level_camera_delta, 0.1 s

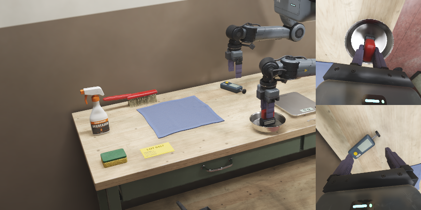R 337 731 1889, 0 100 0, 18 0 -98, 94. L 402 774 1486, 0 100 0, 32 0 -95, 30. Camera 843, -4 42 90, 100 8 0

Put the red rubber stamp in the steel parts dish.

R500500500500500500500 L500501500500500500518
